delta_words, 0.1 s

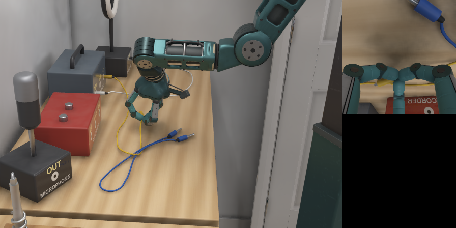R -60 626 1221, -22 97 6, -60 -9 -80, 2, tips 0 -9 136, 6 4 135, -10 6 136. Base. Camera 649, 1 44 90, 100 -3 0

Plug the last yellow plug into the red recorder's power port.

R left 7 up 3 away 5 tipaway 5 ccw 10 tipleft 5 close 2t500502499i499499499m504498498 B500500500
